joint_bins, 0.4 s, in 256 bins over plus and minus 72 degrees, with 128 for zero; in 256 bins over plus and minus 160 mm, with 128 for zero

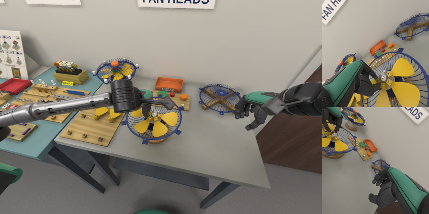R joints 68 72 -64 131 64 -65 36, 427 -174 172, 0 0 -100, 90 43 0, 30, tips 15 24 125, 21 69 126, 4 70 126, -12 70 122, -27 72 109. L joints 59 58 -67 134 31 -86 73, 434 151 128, 9 3 -100, -99 -5 -9, 1, tips 15 -35 124, 16 -59 125, 6 -45 63, -11 -43 56, -22 -42 51. Torso joints 305. Base. Head 13 42. Camera 110 19 512, 68 17 -72, 22 -97 -1

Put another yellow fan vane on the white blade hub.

128 128 128 128 128 128 128 80 128 128 128 128 128 128 128 128 128 128 128 128 128 128 128 127 127 127 128 126 125 132 1 128 133 130 127 124 130 128 128 128 128 128 128 128 128 128 128 128 128 128 128 128
